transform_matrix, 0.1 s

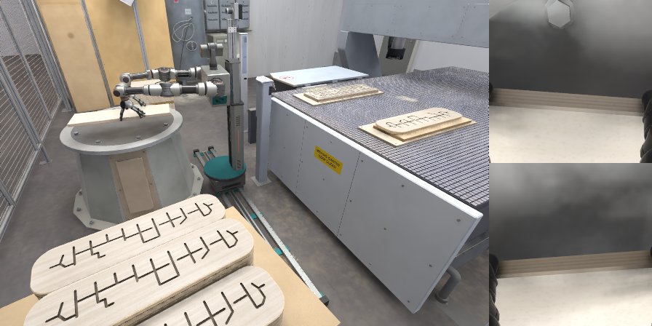R 750 -116 920, -3 6 -100, -100 0 3, 126, tips 0 -74 146, 23 103 129, 0 76 146, -23 103 129. L 750 117 918, -4 -6 -100, 100 0 -4, 126, tips 0 73 146, 23 -103 129, 0 -74 147, -23 -102 129. Base. Camera 434 2162 1679, -24 -81 -53, -96 29 0
right matrix: 0.000 -1.000 -0.028 0.750 -0.998 -0.002 0.060 -0.116 -0.060 0.028 -0.998 0.920; gripper: 0.126; thumb: 0.000 -0.074 0.146; index: 0.023 0.103 0.129; middle: 0.000 0.076 0.146; ring: -0.023 0.103 0.129
left matrix: 0.002 0.999 -0.035 0.750 0.998 -0.004 -0.057 0.117 -0.057 -0.035 -0.998 0.918; gripper: 0.126; thumb: 0.000 0.073 0.146; index: 0.023 -0.103 0.129; middle: 0.000 -0.074 0.147; ring: -0.023 -0.102 0.129
base: 0.000 0.000 0.000

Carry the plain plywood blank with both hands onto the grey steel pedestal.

right matrix: 0.092 -0.996 -0.007 0.747 -0.992 -0.092 0.082 -0.099 -0.082 0.000 -0.997 0.928; thumb: 0.000 -0.079 0.143; middle: 0.000 0.074 0.147
left matrix: 0.097 0.995 -0.010 0.747 0.992 -0.098 -0.080 0.100 -0.080 -0.002 -0.997 0.927; thumb: 0.000 0.077 0.145; middle: 0.000 -0.073 0.147; ring: -0.023 -0.103 0.129
base: 0.007 -0.042 -0.004
